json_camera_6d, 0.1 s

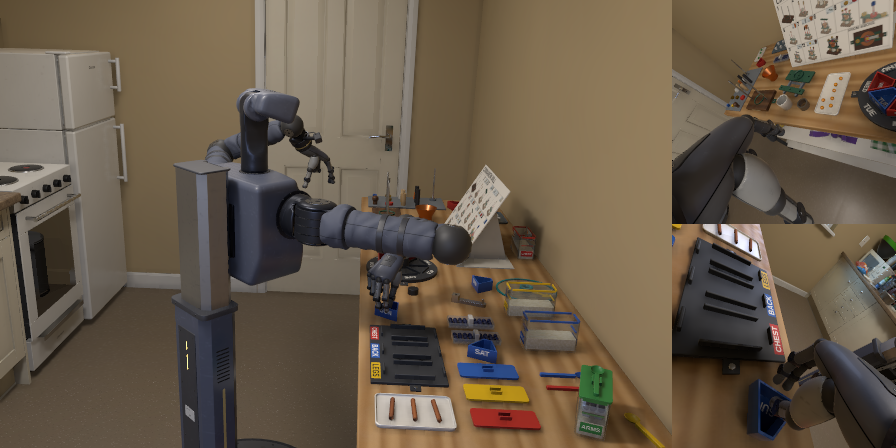R 136 218 1698, -6 97 25, -57 17 -80, 14, tips 15 32 124, 24 61 125, 7 61 125, -10 40 66, -21 39 60. L -58 -139 2108, -3 96 29, -72 18 -67, 96, tips 15 12 123, 23 -106 124, 6 -106 125, -10 -40 66, -21 -39 60. Base. Camera 744, 3 -96 -29
{"right": {"position": [0.136, 0.218, 1.698], "rotation": [0.820, 0.185, -0.542, -0.570, 0.172, -0.804], "gripper": 0.014, "thumb": [0.015, 0.032, 0.124], "index": [0.024, 0.061, 0.125], "middle": [0.007, 0.061, 0.125], "ring": [-0.010, 0.040, 0.066], "little": [-0.021, 0.039, 0.060]}, "left": {"position": [-0.058, -0.139, 2.108], "rotation": [0.690, 0.232, -0.685, -0.723, 0.181, -0.667], "gripper": 0.096, "thumb": [0.015, 0.012, 0.123], "index": [0.023, -0.106, 0.124], "middle": [0.006, -0.106, 0.125], "ring": [-0.010, -0.040, 0.066], "little": [-0.021, -0.039, 0.060]}, "base": [0.000, 0.000, 0.000]}

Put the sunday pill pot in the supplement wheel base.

{"right": {"position": [0.136, 0.226, 1.701], "rotation": [0.819, 0.186, -0.542, -0.571, 0.175, -0.802], "gripper": 0.014, "thumb": [0.015, 0.032, 0.124], "index": [0.024, 0.061, 0.125], "middle": [0.007, 0.061, 0.125], "ring": [-0.010, 0.040, 0.066], "little": [-0.021, 0.039, 0.060]}, "left": {"position": [-0.058, -0.139, 2.108], "rotation": [0.690, 0.232, -0.685, -0.723, 0.181, -0.667], "gripper": 0.096, "thumb": [0.015, 0.012, 0.123], "index": [0.023, -0.106, 0.124], "middle": [0.006, -0.106, 0.125], "ring": [-0.010, -0.040, 0.066], "little": [-0.021, -0.039, 0.060]}, "base": [0.000, 0.000, 0.000]}
